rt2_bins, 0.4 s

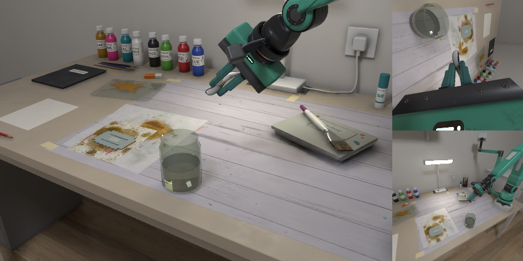R 432 -55 187, 72 -9 -69, 69 7 72, 13. Camera 80 557 448, 50 -74 -45, -84 -54 -3

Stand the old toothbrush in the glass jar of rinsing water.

0 139 162 145 177 97 106 255
